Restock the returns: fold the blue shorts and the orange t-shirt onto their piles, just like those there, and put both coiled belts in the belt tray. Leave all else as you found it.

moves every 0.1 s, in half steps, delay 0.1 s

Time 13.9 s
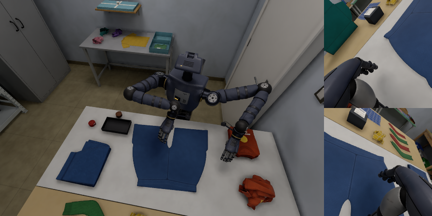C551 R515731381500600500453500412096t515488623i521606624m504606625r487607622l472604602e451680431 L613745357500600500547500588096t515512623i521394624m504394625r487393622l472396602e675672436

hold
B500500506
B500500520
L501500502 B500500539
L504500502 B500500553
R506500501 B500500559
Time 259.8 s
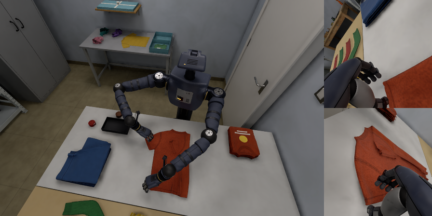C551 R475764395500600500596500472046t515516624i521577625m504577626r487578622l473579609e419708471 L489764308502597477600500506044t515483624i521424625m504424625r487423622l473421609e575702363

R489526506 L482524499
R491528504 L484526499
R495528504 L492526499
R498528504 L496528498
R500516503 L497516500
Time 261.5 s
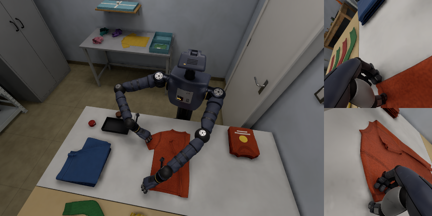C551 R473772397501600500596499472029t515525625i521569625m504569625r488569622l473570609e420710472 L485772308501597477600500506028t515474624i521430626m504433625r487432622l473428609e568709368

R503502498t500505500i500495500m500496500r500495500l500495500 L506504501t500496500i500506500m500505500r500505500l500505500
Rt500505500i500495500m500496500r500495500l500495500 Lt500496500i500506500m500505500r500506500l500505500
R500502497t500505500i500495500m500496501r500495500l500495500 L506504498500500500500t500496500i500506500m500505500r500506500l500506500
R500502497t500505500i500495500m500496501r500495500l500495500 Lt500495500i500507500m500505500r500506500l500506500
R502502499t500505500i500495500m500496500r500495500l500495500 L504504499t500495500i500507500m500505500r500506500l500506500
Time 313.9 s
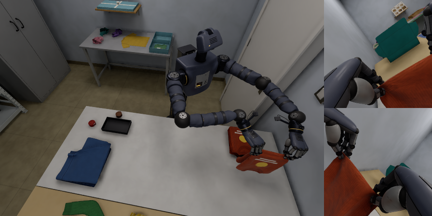C551 R635696337525589461535454418000t516537625i521554627m502551626r487547622l472549609e533673373 L673696330483589457518545587001t515463625i522446627m502447627r487453622l472452609e679671450

hold
hold
hold
hold
hold
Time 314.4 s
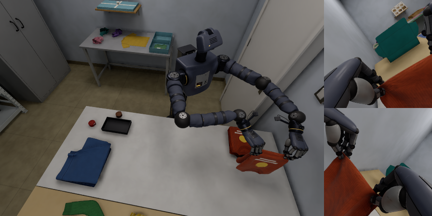C551 R635696337525589461535454418000t516537625i521554627m502551626r487547622l472549609e533673373 L673696330483589457518545587001t515463625i522446627m502447627r487453622l472452609e679671450

hold
hold
hold
hold
hold
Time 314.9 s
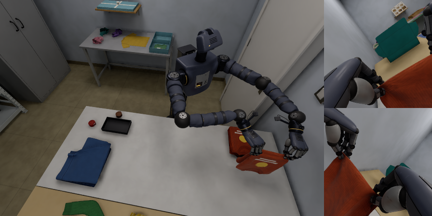C551 R635696337525589461535454418000t516537625i521554627m502551626r487547622l472549609e533673373 L673696330483589457518545587001t515463625i522446627m502447627r487453622l472452609e679671450

hold
hold
R500510503 L500510503
R501524504497500500500 L500524503498500501500
R502538506496500498500 L502540506494500502500
R503548510496500498500 L504548512494500502500
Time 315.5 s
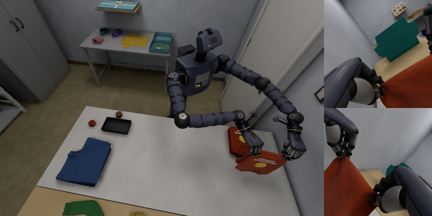C551 R635700338525588460535453419000t516537625i521554627m502551626r487547622l472549609e533674373 L673699331483588456518546587001t515463625i522446627m502447627r487453622l472452609e680673450

R503548520496498498500 L506550521496498501500
R504544529496498498500 L504544529496498501500
R505538536497498500500e504516502 L506538538
R507532542 L507532542498496501500
R508526547500496500500 L508526547500496500500e535494544
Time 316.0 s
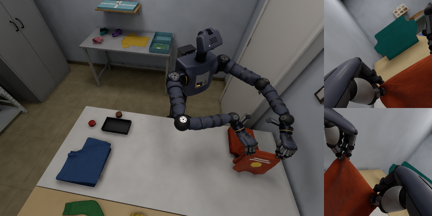C551 R636711344527587458535450421000t517537625i521554627m502551626r487547622l472549609e533682374 L675712338483587453517550585001t515463625i522446627m502447627r487453622l472452609e687681459

R506522548503496500500 L507520550502498499500
R506518551504496502500 L507516550503498500500
R507516552 L507516552503496500500
R508514551501498502500 L507514552503496500500
R508514551503496500500e518504504 L508514551504498499500
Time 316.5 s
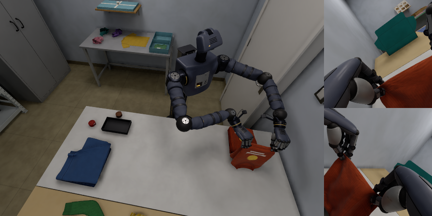C551 R638717358528588460538452421000t517537625i521554627m502551626r487547622l472549609e536686375 L677717352485587454514548586001t515463625i522446627m502447627r487453622l472452609e696678472

R508516551504496502500 L508516551504498499500
R507516550 L508516551503498500500
R508518551503498500500 L507518550503498500500e516486541
R508518551503496500500 L507518550503498500500e514482542
R508518551 L508516551503498500500
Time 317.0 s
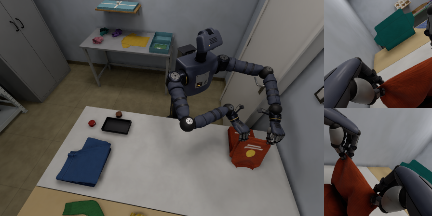C551 R641722372528589463540454421000t517537625i521554627m502551626r487547622l472549609e542688377 L679722365486589456512546588001t515463625i522446627m502447627r487453622l472452609e701674484

R507516550502498503500 L507516550503498500500
R507512540 L506514541503498500500
R505510526503498500500 L503510528502498499500
R501506514 L501504514
hold
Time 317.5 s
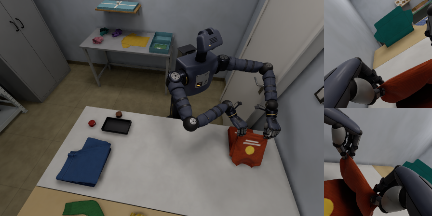C551 R643726383528590466543457421000t517537625i521554627m502551626r487547622l472549609e548692379 L681726376487589457510544589001t515463625i522446627m502447627r487453622l472452609e704673494

hold
hold
hold
L500500500
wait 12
R503502510 L502502509
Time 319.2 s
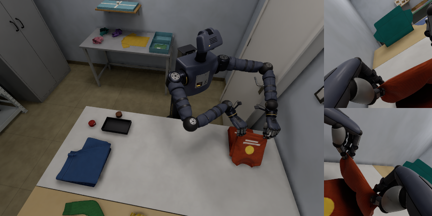C551 R643726383528590466543457421000t517537625i521554627m502551626r487547622l472549609e548692379 L681726376487589457510544589001t515463625i522446627m502447627r487453622l472452609e704673494

R504506522 L506506521503500500500
R506512535e522506509 L508514534
R508516541501500502500e526508511 L508516541
R510520543e528512514 L510520543502500499500
R510522543503500500500 L508522541
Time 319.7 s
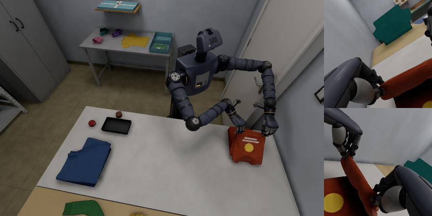C551 R644729390527590466543457420000t517537625i521554627m502551625r487547622l472549609e552694381 L683729384487590458510543590001t515463625i522446627m502447627r487453622l472452609e705673500

R507524540503500500500 L506526541503500500500
R504526539502500503500 L506526541504500499500
R507526540 L506526538
R506528538503500500500 L505528536503500500500
R506532535503500500500 L506532535504500502500
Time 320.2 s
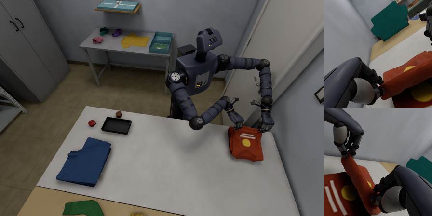C551 R647736401526591468543459420000t517537625i521554627m502551625r487547622l472549609e559699386 L685736395488591461511541591001t515463625i522446627m502447627r487453622l472452609e705675509

R505534534504500502500e522516519 L505532534504500499500
R504534532504500502500 L504534532504500499500
R504534532 L504536532
R504536532504500502500 L506536531504500499500
R506534531505500504500 L504534529507500500500
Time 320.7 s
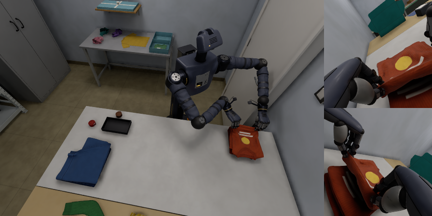C551 R648745410525592471544462418000t517537625i521554627m502551625r487547622l472549609e564705391 L686745404488592464511538592001t515463625i522446627m502447627r487453622l472452609e705677515

R504528522505500504500 L504528522
R502520516 L502520516504500499500
R499510508 L502510509
R500502503
Rm503490495
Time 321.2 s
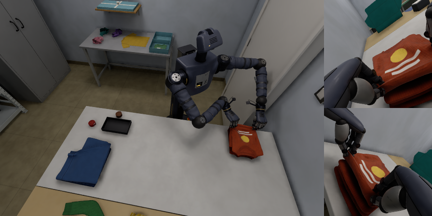C551 R649751415523594473544465417000t517537625i521554627m502551625r487547622l472549609e566709395 L687751409488594467511534593001t515463625i522446627m502447627r487453622l472452609e705679517

hold
hold
hold
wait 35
R498510504 L501510504497500500500
R497520510499500498500 L500520507496500501500
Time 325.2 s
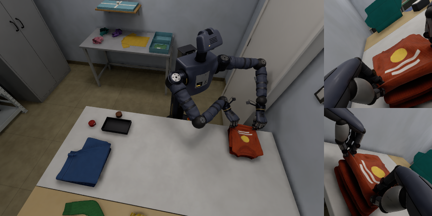C551 R649751415523594473544466417000t517537625i521554627m503551626r487547622l472549609e566709395 L687751409488594467511534593001t515463625i522446627m502447627r487453622l472452609e705679517

R497516510 L502516506
hold
hold
R499500498
hold
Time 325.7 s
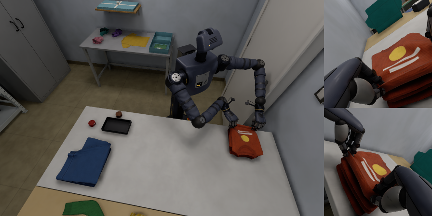C551 R649754416524593473544465417000t517537625i521554627m503551626r487547622l472549609e566711396 L687754410488593465511536593001t515463625i522446627m502447627r487453622l472452609e704682519

hold
Rt502533484i498477490m501491495r500501500l500501501 Lt504466484i497521491m503511494r500499500l500499500
Rt500519492i499489496m501499498r500508501l498507501 Lt502480491i498509496m503503496r500492501l499494500
Rt499498498i500506499m501511500r500513501l499514501 Lt501501498i499494499m502491499r500484501l499484501
Rt498488500i500512500m501513500r500522502l500522500 Lt500511500i499486499m501491498r500484500l500482500
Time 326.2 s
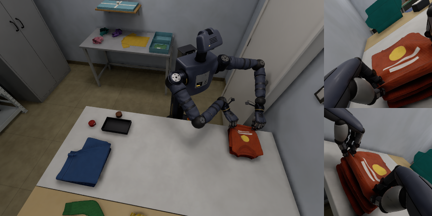C551 R648754416524593473544465417001t517537625i521555627m503553626r487551622l471553610e566711396 L687754410488593466511536593003t515463625i522446627m503445626r487449622l472449609e704682519

Rt498486500i500515499m501513499r500516500l502514500 Lt500513500i500484499m500487499r501489499
R500500500t498487501i500513498m500510500r500509499 Lt500513500i500487498m500488499r501492499
R500500500499500498500t499495500i500505499m500505500l501502499 Lt500505500i500496499m500494500r500494500l501495499
Rt500499500i500500499 Lt500501500i500501500
Rt500502500i500498500 Lt500497500i500497501m500499501r500499500l500498500
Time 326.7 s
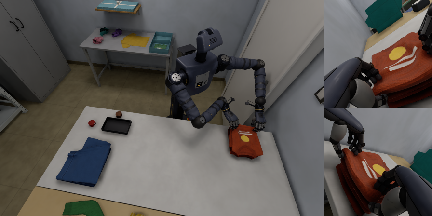C551 R648754416524593472544464418031t515524624i521570625m504568625r487569622l472570609e566711396 L687754410488593466511536593032t515477624i521430624m504430625r488432621l472431609e704682519

Lt500490498i500501500m500501500r500501500l500501500
Lt501483496i500504499m500503499r500502500
Lt501483496i500507499
Lt501490498l500501500
Lt500499500i500502500r500502500l500502500
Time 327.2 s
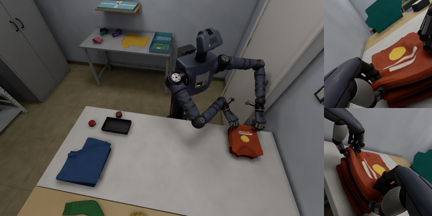C551 R649754416524593472544464418028t515525624i521569625m504568625r487569622l472571609e566711396 L687754410488593466511536593011t516460621i521434624m504433624r487433622l472431609e704682519

Lt500503501i499500500m500501500r500503500l500503500
Lt499505502i500499500l500503500
Lt499505502i500498501m500501501
Lt499505502m500500501
Lr500501500l500501500
Lm500501500r500502500
Ll500501500
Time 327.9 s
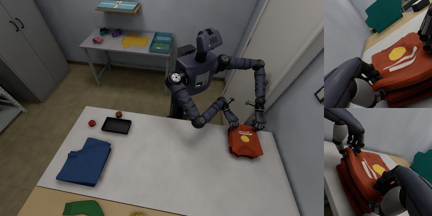C551 R649754416524593472544464418028t515526624i521569625m504568625r487569622l472571609e566711396 L687754410488593466511536593019t515467624i521433625m504433625r487437622l472435609e704682519

Ll500501500
R501498504501500502500e499510506 L499498506t500501500
R502494513504500502500e501516512 L501496514504500499500e500484507
R504488522508500504500e507512512 L504486522509500498500e502470509
R506478528512500506500 L505476526513500498500e501468514
R505468526513500508500 L503468528517500500500e499474518
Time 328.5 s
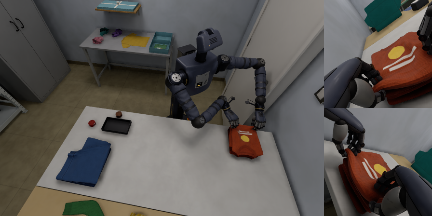C551 R649753419522594475544468417028t515526624i521569625m504568625r487569622l472571609e567713398 L688752412489594468511533594019t515468624i521433625m504434625r487438622l472436609e705679520

R504462522514500509500 L504462522517500500500t500507501i500499500m500497500r500493500l500493500e499476516
R502458513512500506500 L500458513513502498500
R496456505508500504500 L495456504509502498500
R492456499 L492456499504504499500
R490456497501500502500e505474486 L490456497504504499500
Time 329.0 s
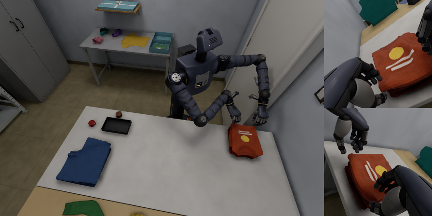C551 R650742424516598486546480414028t515526624i521569625m504568625r487569622l472571609e570711399 L688742418490598481512521597027t515474625i521432625m504432625r487432622l472430609e704673524

R488458494501500502500e503460478 L490456493503504500500
R486458491503500500500e500452473 L487458490503504500500
R488464487503500500500e496456475 L489466488503504500500
R489474488e496464481 L489474488
R492486493501500502500e497478490 L494484492500502500500
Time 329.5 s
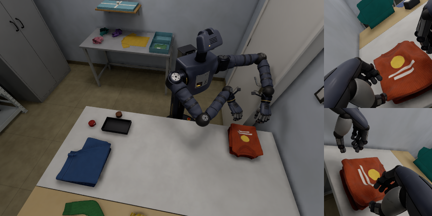C551 R646731422516598488546482413028t515526624i521569625m504568625r487569622l472571609e571701393 L685731416489598484516518597028t515474625i521432625m504431625r487431622l472429609e704670524

L498494497
hold
hold
R498500497
R488500491500494500500
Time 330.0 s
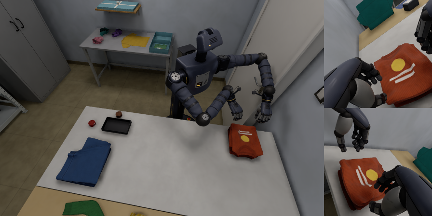C551 R645729422515598488547483413028t515526624i521569625m504568625r487569622l472571609e570698392 L685729415489598484517518597028t515474625i521432625m504431625r487431622l472429609e705670523

R478500481498488501500
R464502469497480500500
R453506458497474500500
R450510453496470501500e404488452
R454514452496470501500e400486457
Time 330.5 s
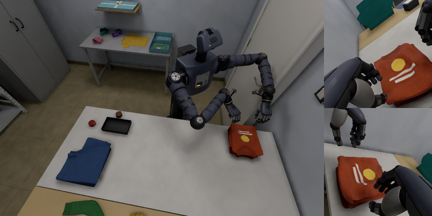C551 R638730415516598489558481421028t515526624i521569625m504568625r487569622l472571609e558697384 L685729415489598484517518597028t515474625i521432625m504431625r487431622l472429609e705670523

R460518453496470501500e399486466
R464518452497470500500
R466520448497470500500
R469526446497470500500
R474530445497472500500
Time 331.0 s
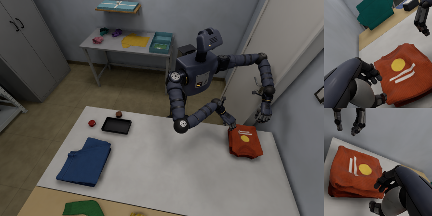C551 R627735402519598490578479442028t515526624i521569625m504568625r487569622l472571609e530694376 L685729415489598484517518597028t515474625i521432625m504431625r487431622l472429609e705670523

R476534448497474500500
R478540451499474498500
R482544453498474497500e452488503
R489548458496474498500e468488501
R493552468497472500500
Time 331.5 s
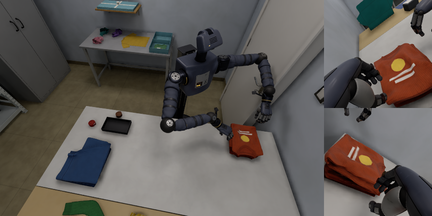C551 R621745388522597493590477464028t515526624i521569625m504568625r487569622l472571609e512691376 L684729415489598484517518597028t515474625i521432625m504431625r487431622l472429609e705670523

R500558477499476498500
R506560485499484498500
R510550493500490500500
R506536495500494500500
R503518498
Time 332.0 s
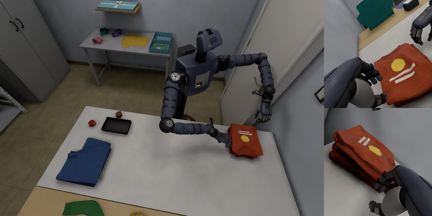C551 R622760382524597495595476482028t515526624i521569625m504568625r487569622l472571609e512693377 L684729415489598484517518597028t515474625i521432625m504431625r487431622l472429609e705670523

hold
hold
hold
hold
R500502500500500497500
R502502499500500493500
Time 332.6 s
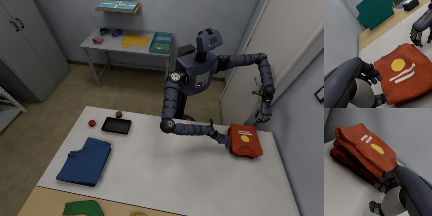C551 R622762382524597496596476483028t515526624i521569625m504568625r487569622l472571609e513694377 L685729415489598484517518597028t515474625i521432625m504431625r487431622l472429609e705670523

R504504499498500487500
R507504500498500484500
R507504500496500485500
R508502497498500487500
R510502497498500491500
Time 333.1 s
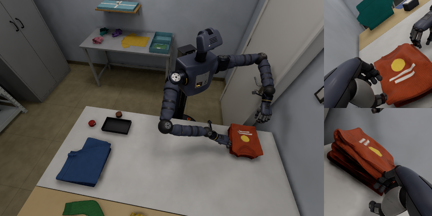C551 R624763381534594494592465484028t515526624i521569625m504568625r487569622l472571609e509702380 L684729415489598484517518597028t515474625i521432625m504431625r487431622l472429609e705670523

R513502498499500496500
R514500499499500496500
R513500498
R512500499
R509498498500500497500
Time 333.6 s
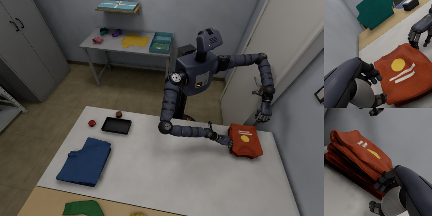C551 R627763381539592493590460484028t515526624i521569625m504568625r487569622l472571609e510706382 L685729415489598484517518597028t515474625i521432625m504431625r487431622l472429609e705670523

hold
R500502500500500500500
hold
hold
R485498504500500503500t500495500i500504500m500506500r500504500l500505500
R469496506501500504500t500487500i500513500m500516500r500511500l500513500
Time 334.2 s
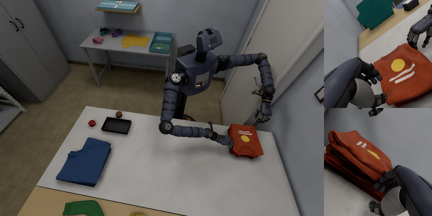C551 R628763380540591493590459484027t515526624i521569625m504568625r487569622l472571609e511706382 L684729415489598484517518597028t515474625i521432625m504431625r487431622l472429609e705670523

R452486503502502509500t500479500i500520500m500521500r500519500l500519500
R443476500503504510500
R444462495503506510500i500509500m500508500r500511499
R447454490503506510500l501502499e463436490
R450452487503506510500
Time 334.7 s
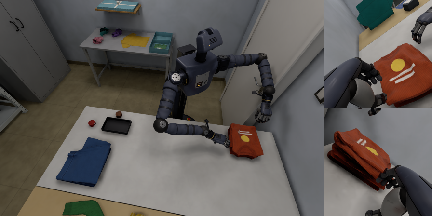C551 R616758381533594493592466481069t515505624i521588625m504589625r487588622l472591609e501698381 L684729415489598484517518597028t515474625i521432625m504431625r487431622l472429609e705670523

R449456486503508510500
R445460486502508509500
R442462486501510504500
R439466486502510503500
R441466484502510503500
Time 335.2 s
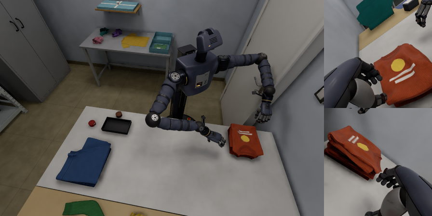C551 R601747377525596493593474473070t515504624i521589625m504590625r487590621l474588609e489684382 L685729415489598484517518597028t515474625i521432625m504431625r487431622l472429609e705670523

R441468484501510504500
R439470486501510504500
R438470484502510503500
R437472482502510503500
R438474481501510504500
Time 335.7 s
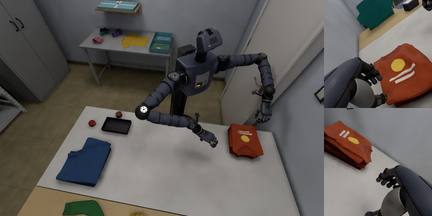C551 R584738373522597492590477464070t515504624i521589625m504590625r487590621l474588609e473677391 L685729415489598484517518597028t515474625i521432625m504431625r487431622l472429609e704670523

R438474481501510504500
R438476481502510503500
R436478481502510503500
R434480479501510504500
R437482480501510504500
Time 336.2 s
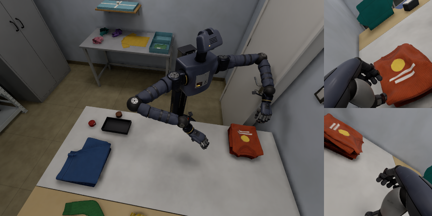C551 R566731368518598491587480455070t515504624i521589625m504590625r487590621l474588609e460674404 L685729415489598484517518597028t515474625i521432625m504431625r487431622l472429609e704670523

R450488483502508503500
R463492488501504502500
R481496494
hold
R500500500
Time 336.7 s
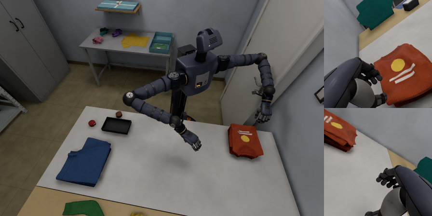C551 R554728364515598491585482450070t515504624i521589625m504590625r487590621l474588609e454673413 L684729415489598484517518597028t515474625i521432625m504431625r487431622l472429609e704670523

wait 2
B500500497
B500500492
B500500485
B500500479
R497500500500502500500 B500500474
